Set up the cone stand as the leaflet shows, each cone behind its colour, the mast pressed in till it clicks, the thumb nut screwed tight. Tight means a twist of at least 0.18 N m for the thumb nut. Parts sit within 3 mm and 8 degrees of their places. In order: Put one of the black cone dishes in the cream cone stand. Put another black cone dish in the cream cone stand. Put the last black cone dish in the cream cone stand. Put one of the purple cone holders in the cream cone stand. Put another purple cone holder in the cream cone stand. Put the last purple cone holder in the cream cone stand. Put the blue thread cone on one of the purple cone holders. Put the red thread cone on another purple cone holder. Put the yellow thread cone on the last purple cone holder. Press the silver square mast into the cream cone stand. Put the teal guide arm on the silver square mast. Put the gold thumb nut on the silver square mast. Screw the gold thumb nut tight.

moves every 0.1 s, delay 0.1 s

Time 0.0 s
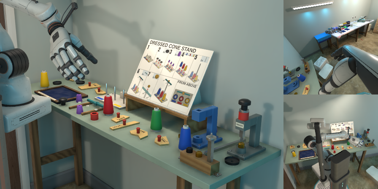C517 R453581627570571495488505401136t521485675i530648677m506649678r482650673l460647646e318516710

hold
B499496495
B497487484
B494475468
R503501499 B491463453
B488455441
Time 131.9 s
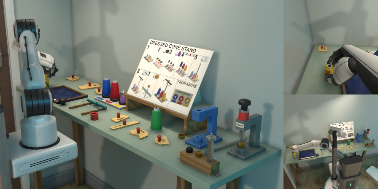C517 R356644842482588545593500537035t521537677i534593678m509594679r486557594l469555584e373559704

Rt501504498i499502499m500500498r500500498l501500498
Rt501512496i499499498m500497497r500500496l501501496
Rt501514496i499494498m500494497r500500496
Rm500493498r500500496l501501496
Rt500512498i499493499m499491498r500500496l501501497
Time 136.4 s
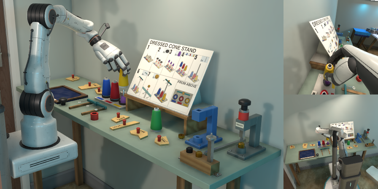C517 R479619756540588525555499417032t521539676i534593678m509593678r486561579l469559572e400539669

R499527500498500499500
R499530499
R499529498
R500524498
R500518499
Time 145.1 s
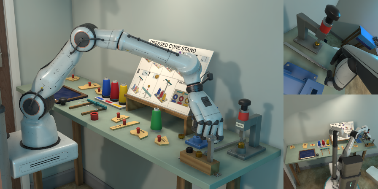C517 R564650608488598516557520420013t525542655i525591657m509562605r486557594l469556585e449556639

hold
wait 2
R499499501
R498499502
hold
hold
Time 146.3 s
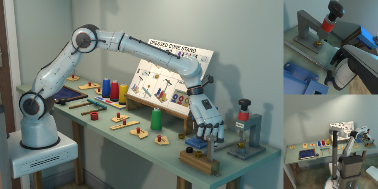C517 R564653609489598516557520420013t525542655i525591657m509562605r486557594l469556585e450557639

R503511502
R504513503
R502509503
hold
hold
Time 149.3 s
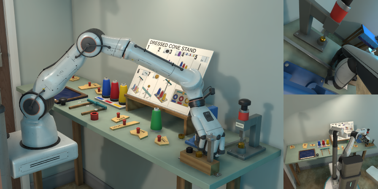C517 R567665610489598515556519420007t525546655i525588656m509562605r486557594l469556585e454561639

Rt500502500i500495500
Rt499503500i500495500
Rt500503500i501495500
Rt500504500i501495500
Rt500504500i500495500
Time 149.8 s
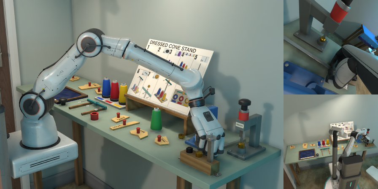C517 R567665610489598515556519420000t524550655i526580657m509562605r486557594l469556585e454561639

Rt500500499i500499499
R499500501t500502498i500497498m500500499r500500498l501500498
Rt501504497i501495497m500500495r500500496l501501496
Rt501506497i501495497r500500496
Ri501494497m500500495r500500496l501501496
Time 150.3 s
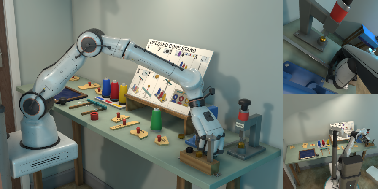C517 R567665610489598515556519420000t524551654i526579657m509562601r486557590l470556581e455561639

R498500501t501506498m500500496r500500496l501501497
Rm500500496r500500496l501501497
Rm500500496r500501496l500501497
R499500500m500500496r500501496l500500497
Rm500500496r500501496l500501497
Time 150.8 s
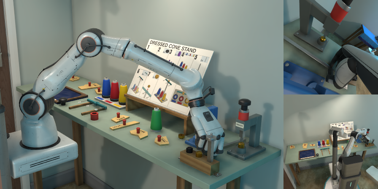C517 R567665610489598515557519420000t524551654i526579657m509562594r486558584l470558576e454561639

Rm500500496r499501496l500501497
hold
Rm500501497r499502498l500501498
hold
hold
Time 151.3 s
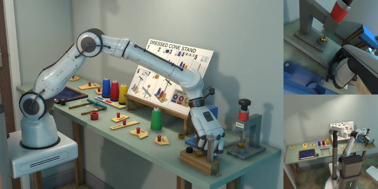C517 R567665610489598515557519420000t524551654i526579657m509563590r486559580l469559573e454561639

R502498497500498500500t501509497i502491496m500501500r500501499
R505497494500496500500t501510496i502490495
R506496493500496500500i502489494r500501499
R505497495500496499500t501511496
R504498496500497499500
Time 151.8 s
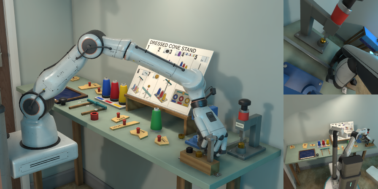C517 R569664607488598515561519423000t524551654i526579657m509564589r486561580l469560572e456563638

R504498495500497500500
R505499494500496500500
R505500493500495499500
R503499496
hold
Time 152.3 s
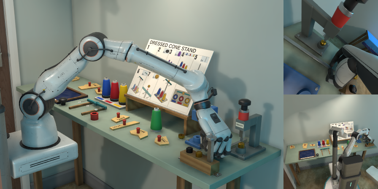C517 R572665604487598514567519428000t524552655i526579657m509564589r486561579l469560572e457565636

R499499500
hold
R499499500500500500500t501508497i502491495
Rt500503499i500497499
Rt500499500i500501500
Rt500498500i500502500
Rt500497500i500502500
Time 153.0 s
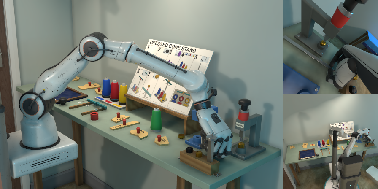C517 R572665604487598514566519428000t524551655i526580658m509564589r486561579l469560572e457565636

Rt500497500i500503500
Rt500495500i499507500m500499504r500499502l500499502
Rt500492500i499510499m500498509r500496505l500500504
Rt500494500i499508499m500497511r500498508l500498505
Rm500499510r500499505l501497508
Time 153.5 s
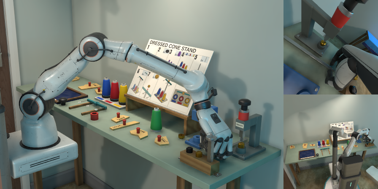C517 R572665604487598514566519428011t524543655i525589657m509562596r486558583l468559575e457565636

Rm499500507r500500503
Rr500500503l501500502
Rm500501502l501500503
Rr500500503
Rr500500503
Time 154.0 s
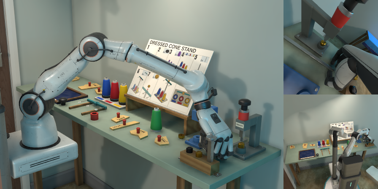C517 R572665604487598514566519428014t524541655i525592657m509562605r486558590l470556583e457565636

R499498500r500500503l500499501
hold
Rr500500502
hold
R499496500l501500500
R499494501
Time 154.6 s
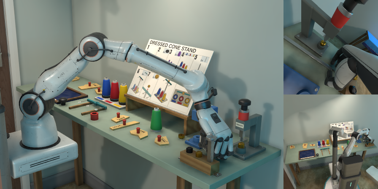C517 R572664604487598514566519428014t524541655i525592657m509562605r486558594l469555584e457565636

R500490501499500499500
R500489501498500498500
R500492502496500497500
R501496503495500496500
R501498503495500496500
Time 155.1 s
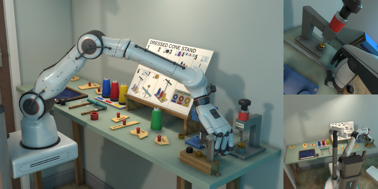C517 R573661605491599509567512427014t524541655i525592657m509562605r486558594l470555585e455562638

R500498502496500496500
R501498502495500495500
R502498502494500494500
R501499503496500496500
hold
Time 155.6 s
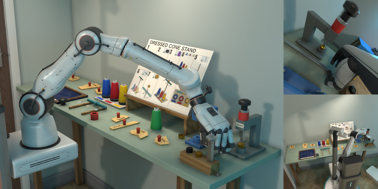C517 R574660605500600501568501426014t524542655i525592657m509562605r486558594l470555585e453559640

hold
hold
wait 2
R498501500499501500500
R498503500
R498504501500501500500
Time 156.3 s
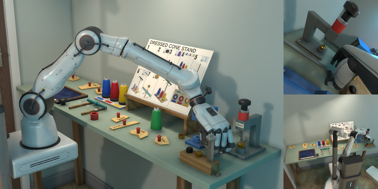C517 R574661605500600500567500426014t524541655i525592657m509562605r486558594l470555585e453560640

R498504501
R498504501500501499500
R499504500
R499504500
R499504500
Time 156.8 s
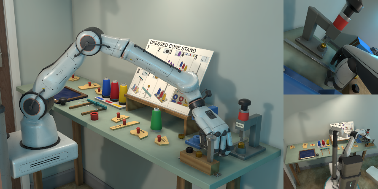C517 R574664605500600500566500425014t524542655i525592657m509562605r486558594l470555585e453560641

R499504500
R499504500
R499504500
R499505501
R499498501
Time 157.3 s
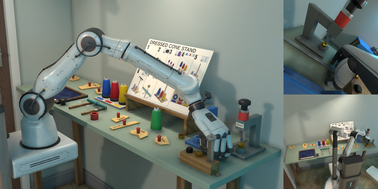C517 R574666605501600500566500425014t524542655i525591656m509562605r486558594l470555585e454561640

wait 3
Ri500499500
hold
Rt500503500i500497500
Rt500505500i500495500
R498499500
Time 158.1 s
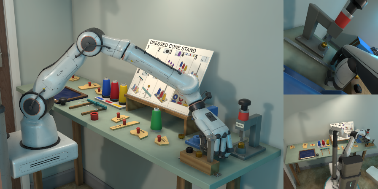C517 R574666606500600500566500425012t524543655i525590656m509562605r486558594l470555585e454561640

Rt500503500i500495500
Rt500502500i500495500
Rt500502500i500495500
Rt500503500i500495500
Rt500504500i501495500
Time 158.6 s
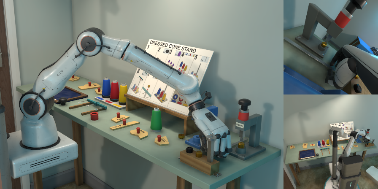C517 R574666605500600500566500425003t524548655i525583657m509562605r486558594l470555585e454561640

Rt500499500i500495500
Rt500499500i500499500
R499500501t500502499i500498499m500500499r500500499l500500499
Rt501506498i501497498m500500496r500500496l500501497
Rt501507497i501495497m500500495l501501496
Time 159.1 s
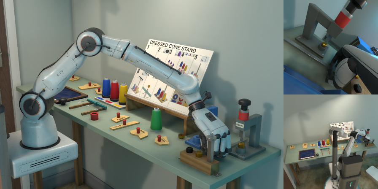C517 R574666605500600500566500425000t524549655i526580657m509562604r486558593l470555584e454561640

R499500500m500500495r500500496l501501496
Rt501506498i501495498m500500495r500500496l501501496
Rm500500496r500500496
R499500500m500500496r500501496l500501497
Rm500500496r500501496l500501497
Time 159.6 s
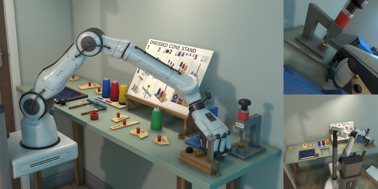C517 R574666605500600500566500425000t525551654i526579656m509562596r486558586l470557578e454561640

hold
Rm500500496r499501496l500501497
hold
Rm500501497r499501497l500501498
hold
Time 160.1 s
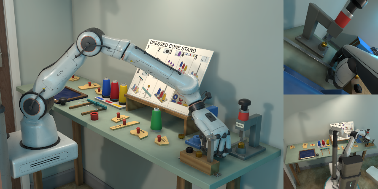C517 R574666605500600500566500425000t525551654i526579656m509563590r486559581l469559573e454561640

Rm500502499r500502498l500501499
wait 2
R497491499
R495483497
R494473495
R493470495
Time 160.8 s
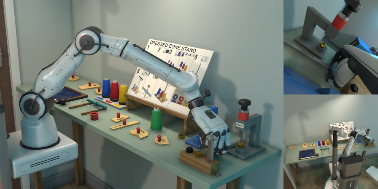C517 R573660604500600500566500425000t525551655i526579657m509564589r486561579l469560572e451558640

R495475497
R496483498
R497483499
R498478499
R498480499
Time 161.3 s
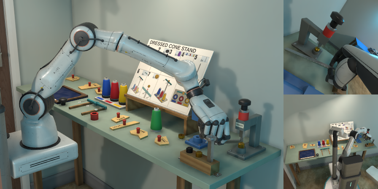C517 R571649603500600500566500425000t525551655i526579657m509564589r486561579l469560572e447555640

R498483500500500501500
R498483500
R500480501
R500481501
R500484502
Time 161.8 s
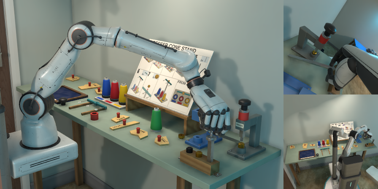C517 R571640603500600500566500425000t525551655i526579657m509564589r486561579l469560572e446554641

R501484502
R501482502
R501483502
R501485503
R503483504
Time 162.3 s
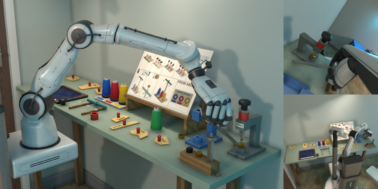C517 R572633604500600500566500425000t525551655i526579657m509564589r486561579l469560572e445554641

R505480505
R506480506
R505482506
R503488504
hold
